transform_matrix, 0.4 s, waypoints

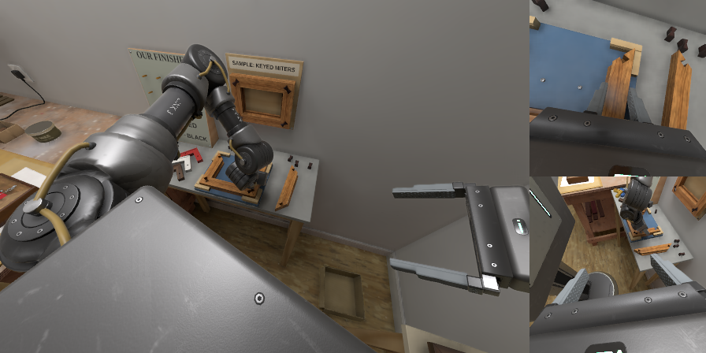R 327 -75 343, -8 79 -61, 97 20 14, 110. L 470 316 43, 59 18 -79, 29 -96 0, 36. Camera 113 42 609, 52 35 -78, 55 -83 0
right matrix: -0.234 0.969 -0.079 0.327 0.582 0.205 0.787 -0.075 0.779 0.138 -0.612 0.343; gripper: 0.110
left matrix: 0.756 0.292 0.585 0.470 0.231 -0.957 0.178 0.316 0.612 0.000 -0.791 0.043; gripper: 0.036

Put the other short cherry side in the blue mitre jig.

right matrix: -0.234 0.969 -0.079 0.326 0.582 0.205 0.787 -0.075 0.779 0.138 -0.612 0.343
left matrix: 0.756 0.291 0.586 0.470 0.230 -0.957 0.179 0.316 0.612 0.000 -0.791 0.043; gripper: 0.051
